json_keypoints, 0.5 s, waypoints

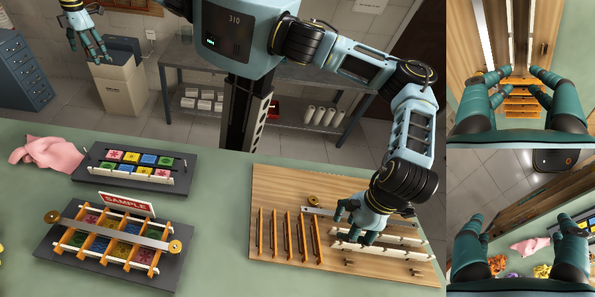R 383 -360 1096, 0 0 -100, 0 100 0, 112, tips 19 -66 131, 19 66 131, -19 66 131, -19 -66 131. L 333 571 953, -1 -2 -100, 87 50 -1, 26, tips 19 21 131, 19 -21 131, -19 -21 131, -19 21 131. Base. Camera 734 432 1500, -56 -35 -75, -60 80 7
{"right": {"points": [383.0, -360.2, 1216.0, 382.8, -425.9, 1095.9, 382.8, -294.2, 1096.0], "thumb": [18.6, -65.9, 131.1], "index": [18.6, 65.8, 131.2], "middle": [-18.6, 65.8, 131.2], "ring": [-18.6, -65.8, 131.2]}, "left": {"points": [333.7, 572.4, 1072.6, 352.9, 582.0, 952.4, 313.3, 559.1, 952.9], "thumb": [18.6, 20.9, 130.7], "index": [18.6, -21.1, 130.8], "middle": [-18.6, -21.0, 131.3], "ring": [-18.6, 21.0, 130.9]}, "base": [0.0, 0.0, 0.000]}

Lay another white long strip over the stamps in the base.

{"right": {"points": [383.1, -360.1, 1216.1, 382.9, -425.8, 1096.1, 382.9, -294.1, 1096.2], "thumb": [18.6, -65.8, 131.2], "index": [18.6, 65.7, 131.2], "middle": [-18.6, 65.7, 131.2], "ring": [-18.6, -65.7, 131.2]}, "left": {"points": [288.7, 686.4, 1048.1, 308.0, 698.2, 928.0, 268.0, 675.1, 928.2], "thumb": [18.5, 21.5, 130.6], "index": [18.6, -21.2, 130.8], "ring": [-18.6, 20.9, 130.9]}, "base": [0.0, 0.1, 0.000]}
